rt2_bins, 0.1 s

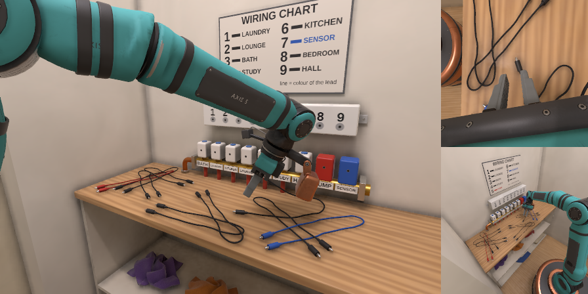R 670 -266 85, -3 47 -88, 99 11 2, 22. Camera 80 -456 366, 88 41 -25, 42 -91 -2

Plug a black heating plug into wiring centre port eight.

0 129 128 127 128 128 128 205
